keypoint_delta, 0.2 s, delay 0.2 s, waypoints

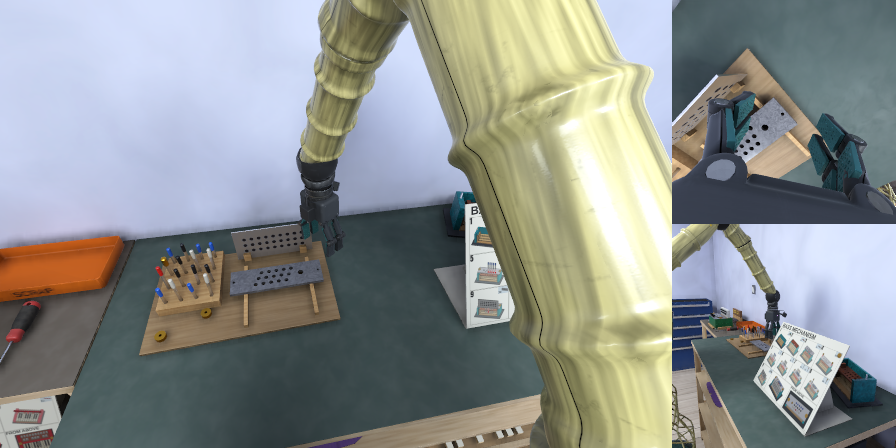R -35 571 600, 2 100 0, 70 -1 -71, 80. Base. Head -5 41. Camera 694, 0 65 76, 100 0 0

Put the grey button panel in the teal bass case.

R484501494504500504496501496 B500500500 E497500
